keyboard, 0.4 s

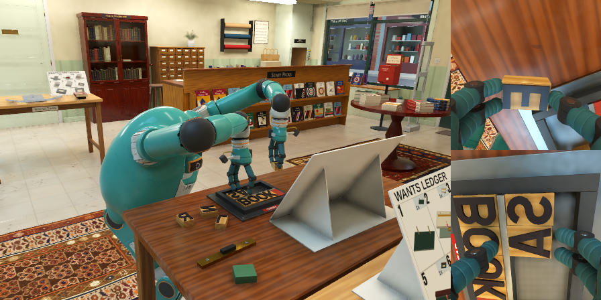R 70 481 1074, 8 99 -13, -57 16 80, 59, tips 0 -38 146, 12 39 147, -12 38 147. L 212 439 1237, 0 100 -1, 16 -1 -99, 45, tips 0 31 145, 12 -31 146, -12 -31 146. Base. Camera 529, 1 30 95, 100 -2 0

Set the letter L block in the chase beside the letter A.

R> a5 r32 s13 z11 thumb 0 -1 0 middle 0 0 1 L> x15
